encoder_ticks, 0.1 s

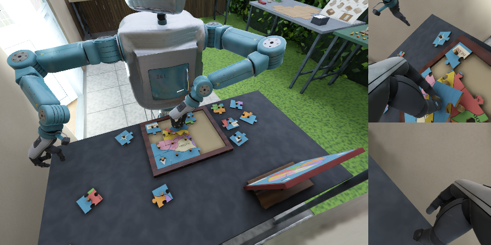R joints 114 93 -119 120 46 -89 109, 386 -540 90, 0 0 -100, 23 -97 0, 22, tips 16 21 125, 15 72 125, 7 44 74. L joints 107 26 -111 123 71 -37 23, 358 -21 90, -1 1 -100, -13 99 2, 1, tips 15 -35 125, 16 -57 126, 7 -44 69. Torso joints 257. Base. Camera 848 -146 677, -64 20 -75, 30 95 -1
3350,3107,700,3412,2576,1033,3284,22,16,21,125,15,72,125,7,44,74,3261,2339,781,3447,2856,1629,2314,1,15,-35,125,16,-57,126,7,-44,69,257,0,0,2048

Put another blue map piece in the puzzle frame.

3350,3108,700,3412,2576,1034,3283,22,16,21,125,15,72,125,7,44,74,3201,2199,847,3379,2708,1519,2561,1,16,-40,123,17,-52,125,7,-44,69,257,0,0,2048
